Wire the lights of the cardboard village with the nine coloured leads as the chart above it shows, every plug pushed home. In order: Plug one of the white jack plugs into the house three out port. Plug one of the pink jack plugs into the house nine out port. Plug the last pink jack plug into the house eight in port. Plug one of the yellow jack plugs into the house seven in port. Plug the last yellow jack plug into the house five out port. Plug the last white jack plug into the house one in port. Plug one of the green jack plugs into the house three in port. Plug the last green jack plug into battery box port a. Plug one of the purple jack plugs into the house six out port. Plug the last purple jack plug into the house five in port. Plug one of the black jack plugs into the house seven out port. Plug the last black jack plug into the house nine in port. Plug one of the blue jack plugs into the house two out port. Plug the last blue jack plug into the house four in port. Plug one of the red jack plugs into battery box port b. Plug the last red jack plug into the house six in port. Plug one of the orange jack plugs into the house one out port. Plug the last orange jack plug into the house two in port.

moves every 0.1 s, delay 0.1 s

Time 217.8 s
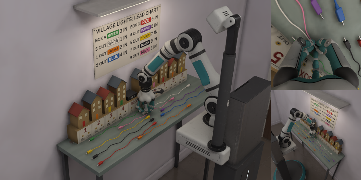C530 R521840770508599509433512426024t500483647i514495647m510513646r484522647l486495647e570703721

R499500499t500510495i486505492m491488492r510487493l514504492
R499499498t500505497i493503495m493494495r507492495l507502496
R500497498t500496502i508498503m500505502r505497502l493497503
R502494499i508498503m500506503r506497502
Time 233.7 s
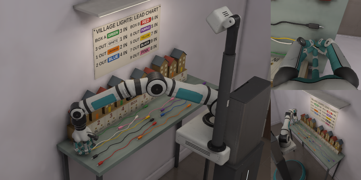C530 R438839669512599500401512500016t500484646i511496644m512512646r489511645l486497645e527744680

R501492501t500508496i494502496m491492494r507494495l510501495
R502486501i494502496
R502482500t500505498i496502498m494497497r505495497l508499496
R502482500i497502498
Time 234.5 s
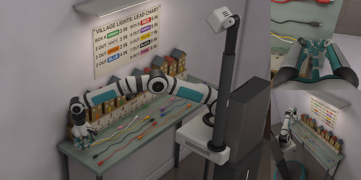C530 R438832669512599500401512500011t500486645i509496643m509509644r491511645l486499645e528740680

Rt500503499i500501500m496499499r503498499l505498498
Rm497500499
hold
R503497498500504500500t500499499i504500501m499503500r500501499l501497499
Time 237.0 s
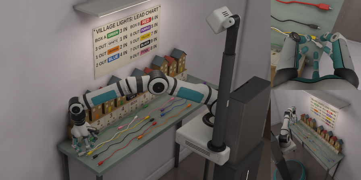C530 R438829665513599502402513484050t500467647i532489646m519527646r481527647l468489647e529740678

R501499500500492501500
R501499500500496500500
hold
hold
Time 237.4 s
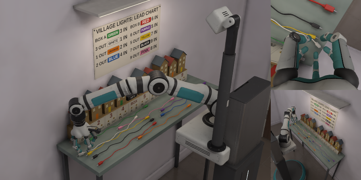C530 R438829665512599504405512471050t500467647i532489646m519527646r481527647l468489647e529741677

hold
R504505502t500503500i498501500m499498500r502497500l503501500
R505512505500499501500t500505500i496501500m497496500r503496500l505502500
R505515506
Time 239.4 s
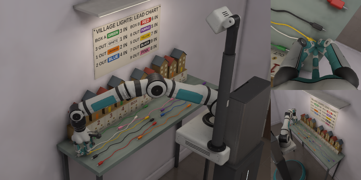C530 R438839667512599504405512470007t500488644i509496643m508507643r492509644l491497643e527744678

R502486500t500498501i502501501m499502501r501500500l498499502
R502483500
R501482500m499500500
R501487500t500498501i504499502m502504501r499503501l495499502
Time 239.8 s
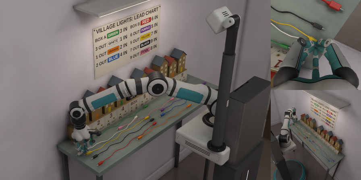C530 R438834667512599504405512470010t500486645i511496644m508509645r492510645l489496644e528742678

Rm502504501
Rm502503502
Rt500499501m501501501
hold
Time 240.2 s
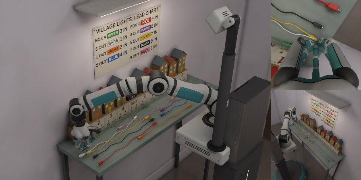C530 R438831667512599504405512470015t500484646i514495646m509513646r491513646l485495646e529741678

R502499501t500498500i503500500m501501500r499502500l498499500
R508496507499503501500t500495500i506499500m503504500r497505500l495498500
R517493515499506501500t500491500i509497500m505507500r495507500l492497500
R526489526499510501500t500489500i510496500m506509500r493509500l489497500
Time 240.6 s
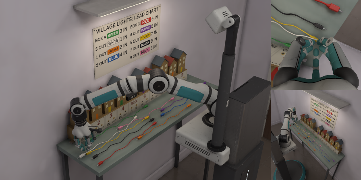C530 R440830669511599503404511473022t500481646i518494646m511515646r489515646l482494646e529738679

R533487534499513501500t500489500i511496500m507510500r493509500l488497500
R537486537499515502500t500491500i509497500m506508500r494508500l490497500
R538487537499515502500
R537490538498515501500
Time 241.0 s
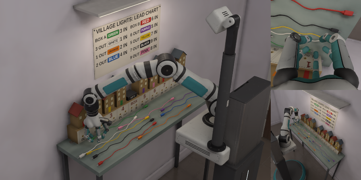C530 R454826683509600499401509492047t500468646i529490646m518525646r482525646l470490646e539721686

R537493538498516501500
R537496539499516501500
R537497539499515501500
R536498540499515501500
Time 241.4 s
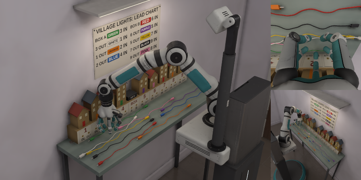C530 R470823700506600495401507515050t500466646i531490646m520527646r481527646l468490646e552709694

R536499540499516501500
R536500540499516501500
R535501541499515502500
R533503542498515502500
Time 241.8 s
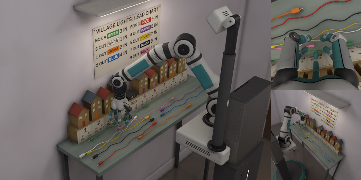C530 R485824717502600492408505538051t500466646i531490646m520527646r481527646l468490646e562702701

R530506543498515501500
R528508544499515501500
R526509544500514501500
R522508537500512501500
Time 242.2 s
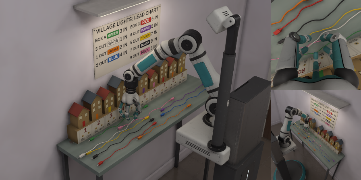C530 R497827736497599489418504557051t500466646i531490646m520527646r481527646l468490646e569699708

R516506527499509501500
R511503518500506500500
R508502511500504500500
R504501505
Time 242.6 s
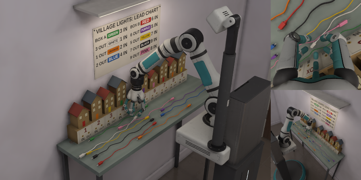C530 R503829747495599489426504567051t500466646i531490646m520527646r481527646l468490646e571700713

R502500502
hold
hold
R499506497500501500500t500503500i498501500m498498500r501498500l502501500
R496514495500502500500t500505500i496501500m497496500r502497500l504501500
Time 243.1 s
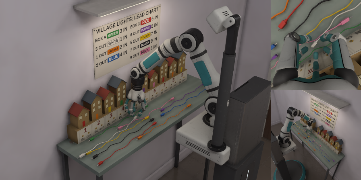C530 R503830748495599489427504568051t500466646i531490646m520527646r481527646l468490646e571700714

R495517495501502500500
R496516495501502500500t500501500i499500500m500499500r500499500l501500500
R498513497t500503499i496502499m497496498r503496499l504501499
R501509499t500501500i500500501m499500500r500500501l500500501
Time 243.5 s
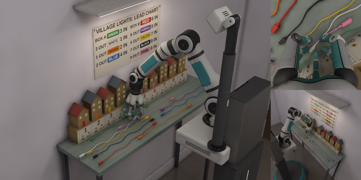C530 R501837745495599490429504570043t500471646i528490646m517523646r482524646l471491646e566703715

R501505500i499501500m499499500r501500500l501500500
R501502500t500504499i494502498m496495498r504495498l506502498
R500500501t500501500i499501500m500499500r501499500l501501500
R500499501i500500501r500500501l500500501
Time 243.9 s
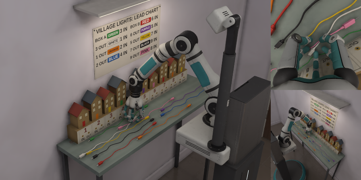C530 R500840745495599490429504570038t500473646i526492646m515522646r484523646l473491646e565704716

R501499501t500502501i499500502m500499502r500499502l501500502
R501499501t500506501i494502501m497496501r503495501l505502501
R502500502t500510500i491503500m494493500r505492500l508503500
Rt500506500i494502500m497496500r505493500l511504500
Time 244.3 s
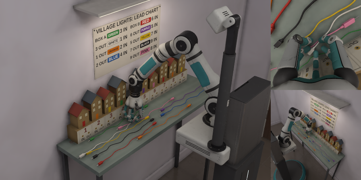C530 R500840746495599490429504570033t500476647i524492647m515520647r485521647l476492647e565704716

R501500501t500505500i493502499m497496500l506502499
R501500501t500504500i494502499m497496500r500500499l501501499
Rt500504498i493502496m497495497r503494496l507503496
R502500501t500507497i488504494m494491495r507489494l512506494
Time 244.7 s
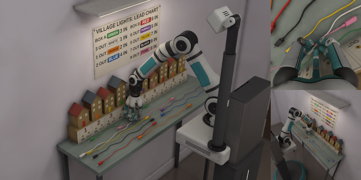C530 R500840746495599490429504570019t500484647i517495647m510514647r489516648l481492648e565704716

Rt500510494i485505491m492489491r510485491l517507491
R502499501t500497502i503499502m502503502r499501502l499500502
R502497501
R502495500t500495502
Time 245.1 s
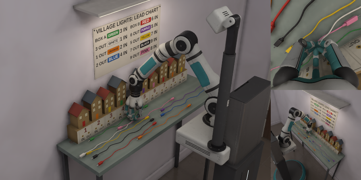C530 R500840747495599490429504570006t500489644i510497644m507509643r494509644l489496644e565704717

R502491499i503499501l497500501
R503487498
R506483496
R508482494
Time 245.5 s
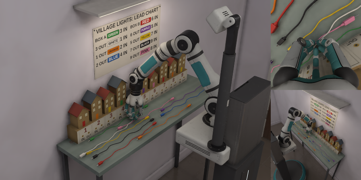C530 R501836746495599490429504570016t500484646i515495646m509513646r491512646l485495647e567702715

R506488496
hold
hold
hold
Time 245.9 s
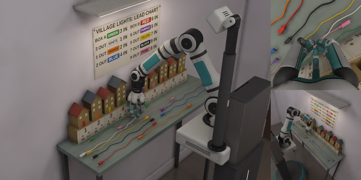C530 R503832745495599490429503570016t500484646i515495646m510513646r491513646l484495647e570700713

R507495496t500498500i502499500m501502500r498502500l498499500
R511491494t500494500i505498500m503504500r496505500l495498500
R505492501t500491500i508497500m505507500r495507500l492497500
R496496509t500490500i510497500m506509500r494509500l490497500
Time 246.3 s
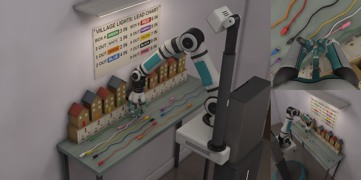C530 R505830743495599490429504570020t500482646i517494646m510514646r490514646l483495646e572698712

R493499510499500500500t500489500i511497500m507510500r493510500l489496500
R495499507t500491500i509497500m506508500r494508500l491497500
hold
R501498501
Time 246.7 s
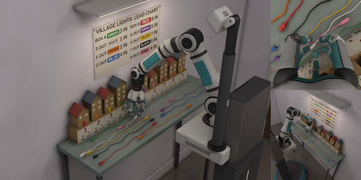C530 R503830747495599489429504570045t500469646i528491646m518525646r482524646l471491646e571700713

hold
hold
R500507503500503500500t500501500i499500500m500499500r501499500l501500500
R500515506500505500500t500505500i496501500m498497500r503497500l504501500
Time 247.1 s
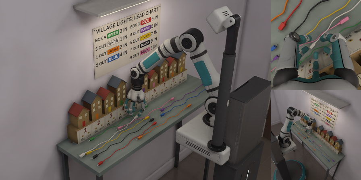C530 R502829747495599489429504570050t500466646i531490646m519527646r481527646l469490646e571700713

R501519507500504501500
R501518505500503501500m498497500r502497500
R501513503t500503499i496502499m497497499r502496499l505502499
R501509501500501500500t500501500i500501500m500500501r500499500l501500500
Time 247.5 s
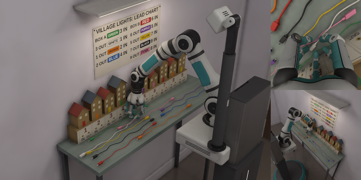C530 R502837750494599489433504574043t500471646i528491646m518524646r483524646l472491646e567703717

R501505500t500501500i499501500m499499500r501499500l502501500
R501502499t500499501i501500501m500500501r499501501l499500501
R499500495
R497500491t500501500i499500500m499499500r501499500l501500500
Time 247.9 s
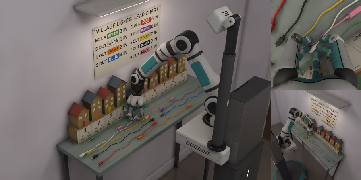C530 R502840750494599489434504575040t500472646i527492646m517523646r484522646l474492646e566704718

R498500493t500505500i495501500m497496500r503496500l505501500
R500500498t500508500i492502500m495494500r505493500l509502500
Rt500510500i490503500m494492500r506492500l511503500
R502500501t500504500i494502500m496495500r504495500l506502500
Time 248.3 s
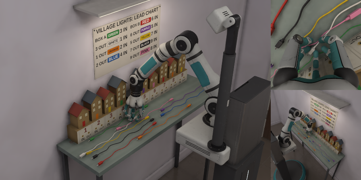C530 R501840747494599489434504575033t500476647i524492647m515520647r486520647l476493647e565704717

R502500501t500504498i493502497m496494497r504494497l507502497
R502500501t500508496i487504493m493490494r507489493l513505493
R502500502t500511494i482506490m491487491r510485490l517506490
Rt500509496m493490494
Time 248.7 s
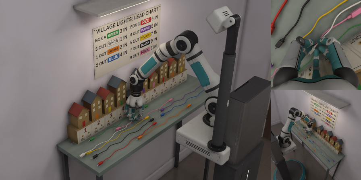C530 R501840748494599489434504575016t500484645i516495645m509512644r491515646l483492646e565704717

R502499501i492503496r504488494
R502499501t500501500i497502498m499499499r502491496l506506496
R502497501t500503499i494502497m498497498r503489495l509507495
R502495501t500504498i493503496m497496497r504488494l510508494
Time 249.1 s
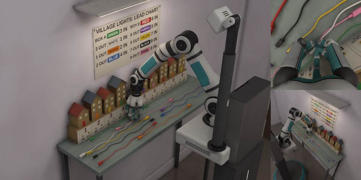C530 R501840748494599489434504575007t500489643i510496643m505507642r495514645l487492644e565704717

R502491499m497495497
R503487498i492503496m496495497
R506483496t500504498
R508482495i493503496m497495497
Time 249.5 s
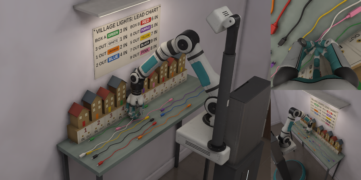C530 R502837748494599489434504575007t500489643i510496643m505507642r495514645l488492645e567703716

R505488496m497496497l509507494
Rt500495503i507498504m505506504r496499502l496503502
R501499500i508498504r495499502
Ri508498505m504505504r495499502l496504503
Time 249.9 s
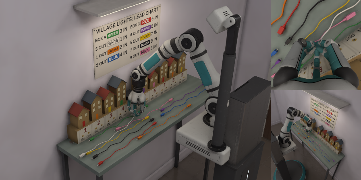C530 R503832746494599489434504575009t500488644i511496644m506508643r495515645l487492645e571700714

Rt500498501i503499502r495497501l498505501
Ri499500500r496496500l500505500
Rr497495499l502505499
Rl503505498
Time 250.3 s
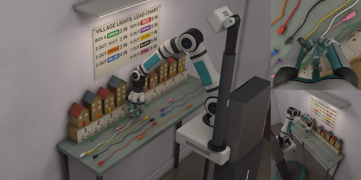C530 R503832746494599489434504575018t500484646i517494648m510513647r489516649l481493649e571700714

Rr499494498
Rr499493497l504506497
Rr500493497l504506497
R504497503r500493497l505507496
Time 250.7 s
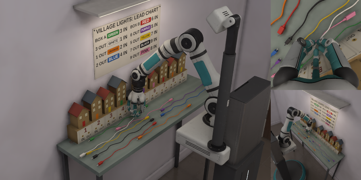C530 R503832746494599489434504575018t500484647i516495647m510513647r489516648l482493648e571700714

R510492510r500492497
R519489520501497500500l505507496
R529490530501493500500r499491496
R533493536501489500500l505508496
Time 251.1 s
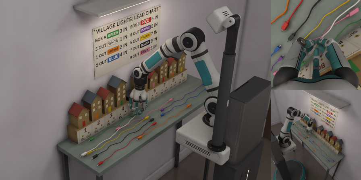C530 R507830751494599490433503574018t500484647i516495647m510513647r490516648l483493647e573699714

R532496535502484500500r499490496
R518496519502479500500l505508497
R494494491503475500500l505509497
R475492470503474500500r498490497l506509497
